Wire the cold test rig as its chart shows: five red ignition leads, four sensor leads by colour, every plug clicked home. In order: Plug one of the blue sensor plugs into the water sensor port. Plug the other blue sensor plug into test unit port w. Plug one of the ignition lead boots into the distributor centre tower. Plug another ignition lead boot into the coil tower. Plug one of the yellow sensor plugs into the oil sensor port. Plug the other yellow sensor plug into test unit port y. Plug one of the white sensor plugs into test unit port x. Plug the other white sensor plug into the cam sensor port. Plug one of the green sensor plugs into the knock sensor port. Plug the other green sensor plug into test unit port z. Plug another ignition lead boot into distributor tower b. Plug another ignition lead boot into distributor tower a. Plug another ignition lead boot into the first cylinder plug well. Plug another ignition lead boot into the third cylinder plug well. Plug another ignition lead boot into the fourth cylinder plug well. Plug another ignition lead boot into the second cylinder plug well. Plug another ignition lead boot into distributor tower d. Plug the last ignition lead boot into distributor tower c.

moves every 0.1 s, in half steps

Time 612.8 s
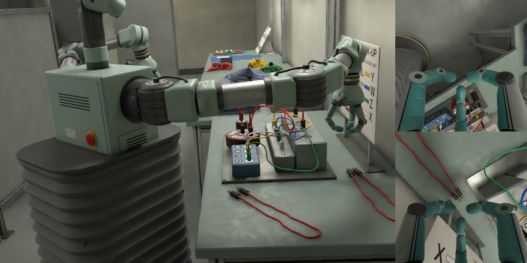C517 R606602554500600500458500591023t500481632i517509633m483509632e561552501 L447582673514597522502478597022t500519633i517491633m484490633e371540668

R497552500e501556508 L498552499e504556501
R498552499e501556508 L498552499e504556501
R498552499e501556508 L497554500e504558501
R498552499e501556508 L497554500e504558501
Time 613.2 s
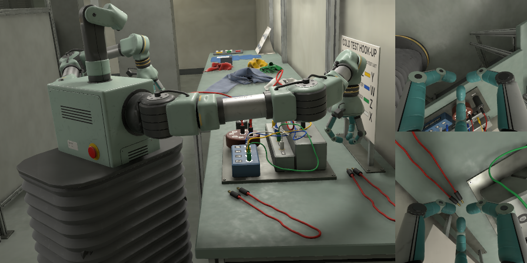C517 R606610554500600500458500591023t500481632i517509633m483509632e561561501 L447591673514597522502478597022t500519633i517491633m484490633e371549668

R497550500e501556508 L497552500e504558501
R497546500e501554508 L497546497e504554501
R496536499e501548508 L497538497e506546500
R497526497e501534508 L498526499e506532500
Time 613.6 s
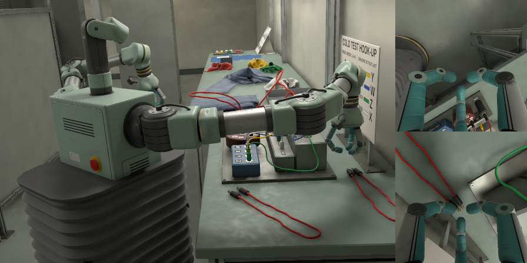C517 R606619554500600500458500591023t500481632i517509633m483509632e561570501 L447599673514597522502478597022t500519633i517491633m484490633e371557668

Re501520508 L498514499e507522501
Le504510501
hold
hold
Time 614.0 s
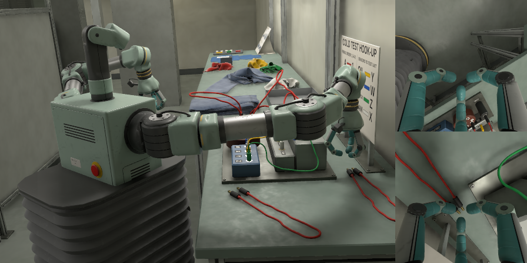C517 R606620554500600500458500591023t500481632i517509633m483509632e561572501 L447601673514597522502478597022t500519633i517491633m484490633e371560668

hold
R503516481
R508532462
R514548444
R515552439
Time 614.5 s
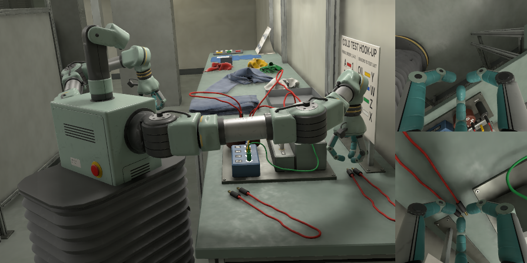C517 R607624550500600500458500591023t500481632i517509633m483509632e561574498 L447601673514597522502478597022t500519633i517491633m484490633e371560668

R515554436
R514552441
R509548458
R505542475
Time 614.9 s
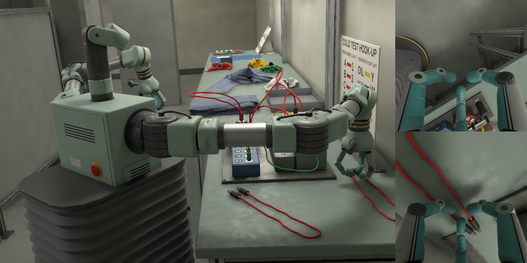C517 R610632541500600500458500591023t500481632i517509633m483509632e560579491 L447601673514597522502478597022t500519633i517491633m484490633e371560668

R499534492
R497524497t500504500i496498500m504498500
R494514500t500505500
R492506501t500505500i496497500m504498500
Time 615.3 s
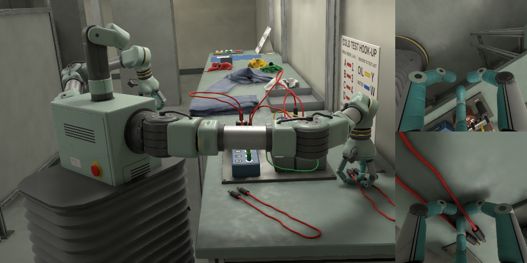C517 R610638540500600500458500591017t500484632i514508633m486508633e559581490 L447601673514597522502478597022t500519633i517491633m484490633e371560668

R492502501t500504500i496497500m504498500
R490502499t500504500i496497500m504498500
Rt500504500i496498500m504498500
R496500499t500502499i497498498m503498498
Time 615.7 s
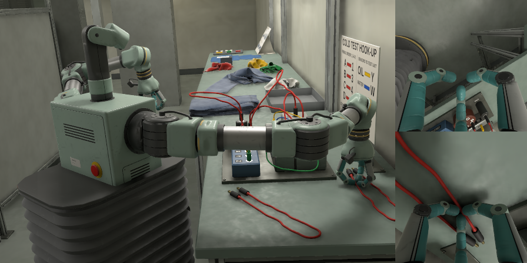C517 R609639540500600500458500591008t500488633i510506633m489506633e559581489 L447601673514597522502478597022t500519633i517491633m484490633e371560668

R497490497t500506496i492496494m508495494
R495482496t500509493i488493490m513493490
R493476484500496500500t500509494i487493490
R487478466500492500500
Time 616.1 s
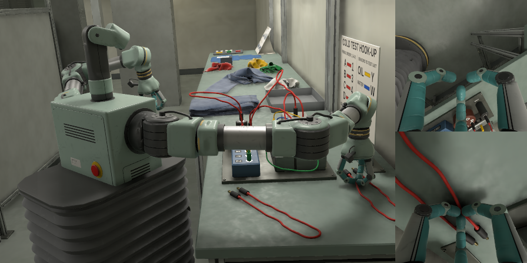C517 R609638539500600500458500591005t500490631i509505632m491505631e559581489 L447601673514597522502478597022t500519633i517491633m484490633e371560668

R480480441500482500500
R469482422500472500500m512494492
R456486413500462500500
R442490417500456500500t500508495i488493491
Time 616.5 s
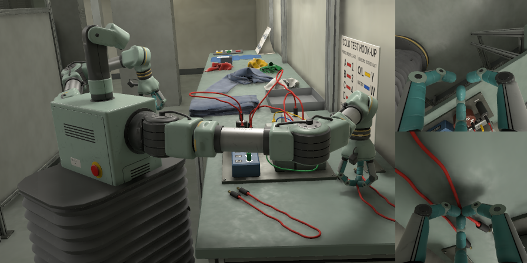C517 R606635530500600500449500586004t500490631i509505632m491505632e556580477 L447601673514597522502478597022t500519633i517491633m484490633e371560668

R427494428500448500500
R416498444500442500500
R409502465502438501500
R406506484500438503500
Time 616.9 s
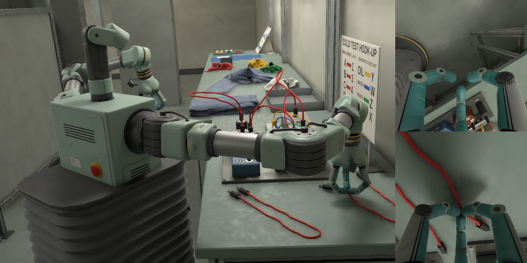C517 R593635518501600500424501565004t500490632i509505632m491505632e549579463 L447601673514597522502478597022t500519633i517491633m484490633e371560668

R414510503499444502500
R426512516499452502500i488493492
R448510519500464500500m511494492
R466508516502476501500t500507495i489494492
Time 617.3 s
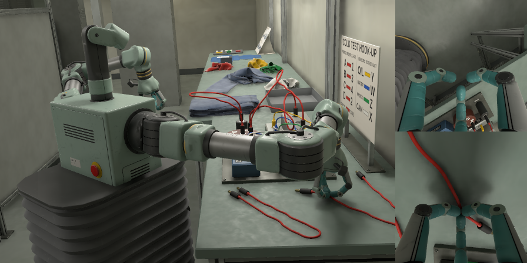C517 R581637519500600500408500540004t500490632i509505632m491505632e547579458 L447601673514597522502478597022t500519633i517491633m484490633e371560668

Rt500503497i494497495m506497495
Rt500494499i504502498m497503498
R496498502500498500500t500488501i510506500m490507500
Rt500487501i511507501m489508501
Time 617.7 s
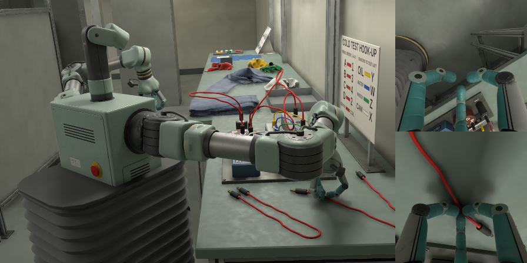C517 R579638521500600500406500535013t500484631i512506631m488507631e546579458 L447601673514597522502478597022t500519633i517491633m484490633e371560668

Rt500492501m491505502
Rm496502501
R498496499i501501500
R498494499
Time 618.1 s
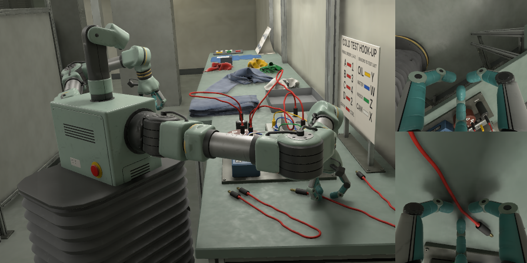C517 R579637521500600500406500535031t500476632i520512633m480512633e547579458 L447601673514597522502478597022t500519633i517491633m484490633e371560668

R498478499t500501500
R498456499
R498428499t500504499i496498498m504498498
R498412499t500502500i498499500m502499500
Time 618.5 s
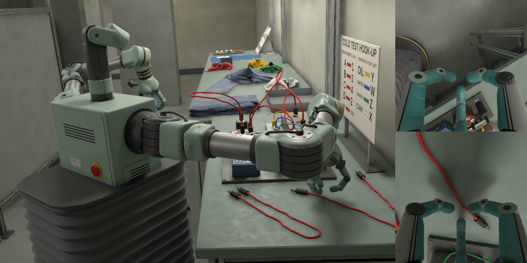C517 R579631521500600500406500535027t500479632i518511632m481511632e547579458 L447601673514597522502478597022t500519633i517491633m484490633e371560668

R497428500t500503499i496497498m505497498
Rt500499501i501500501m499500501
R497484500t500500501i501500501m499500501
hold
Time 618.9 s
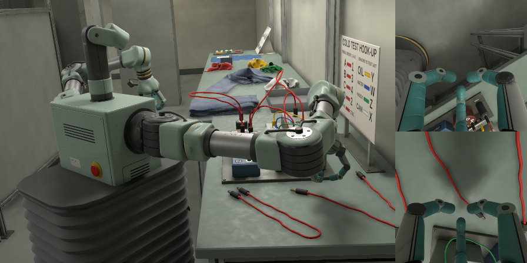C517 R579624521500600500406500535025t500479633i518510632m482510632e547577459 L447601673514597522502478597022t500519633i517491633m484490633e371560668

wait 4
R497496500
hold
hold
R497482500500506500500
R499466502503514500500
R502450504504534501500
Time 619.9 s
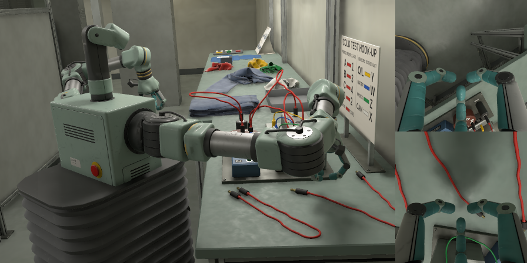C517 R579622521500600500407500537026t500479633i518510633m482510633e547577459 L447601673514597522502478597022t500519633i517491633m484490633e371560668

R506444505507550501500
R509446505509564502500
R510452506510570503500
R512458508510572503500
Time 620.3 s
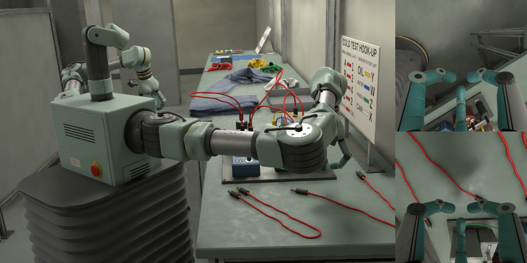C517 R580615522500600504420497560026t500479633i518510633m482510633e548576460 L447601673514597522502478597022t500519633i517491633m484490633e371560668

R513462509510572506500
R516466509510570506500
R518468510509570508500
R517472511509570508500
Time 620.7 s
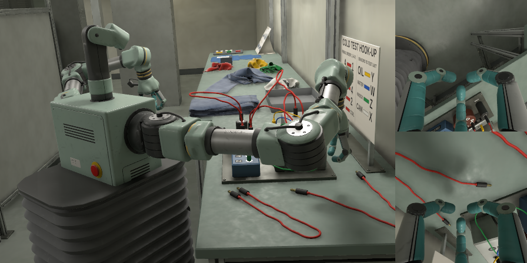C517 R583609523499599511454490588026t500479633i518510633m482510633e548575461 L447601673514597522502478597022t500519633i517491633m484490633e371560668

R517474511509572511500e505488512
R517478511509572511500e504488508
R518480510511572512500
R519482511511570512500
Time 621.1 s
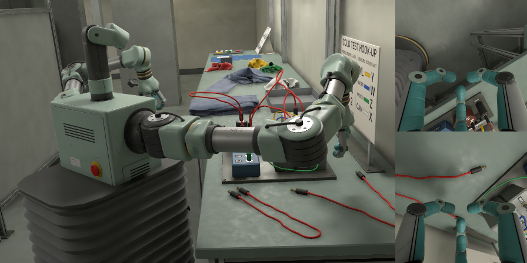C517 R586605526499599516493484598026t500479633i518510633m482510633e549573462 L447601673514597522502478597022t500519633i517491633m484490633e371560668

R519484511510570513500
R518486513510570513500
R518488513508570515500
R520490514510570516500
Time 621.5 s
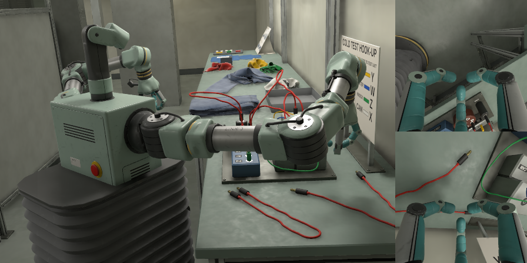C517 R589603527499598521527480594026t500479633i518510633m482510633e550572464 L447601673514597522502478597022t500519633i517491633m484490633e371560668

R521492512510568516500
R521494512510568519500
R519494511510568519500
R518496513509570521500
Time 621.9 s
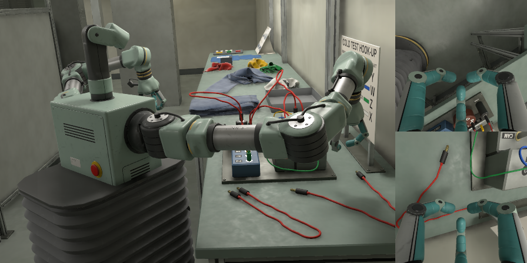C517 R593603530498596528567480572026t500479633i518510633m482510633e550572465 L447601673514597522502478597022t500519633i517491633m484490633e371560668

R518496513509568521500
R520498514510568522500
R521500512510568522500
R521504512511568525500
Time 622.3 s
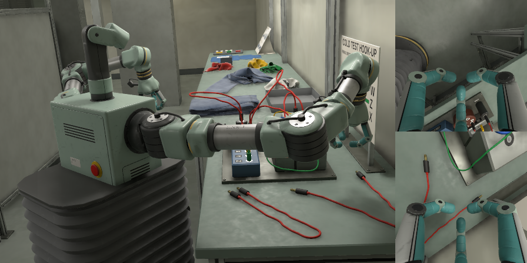C517 R597603532498594533591487541026t500479633i518510633m482510633e551572466 L447601673514597522502478597022t500519633i517491633m484490633e371560668

R519504511509566526500
R518506513509566526500
R518508513509566526500
R518510513508566528500
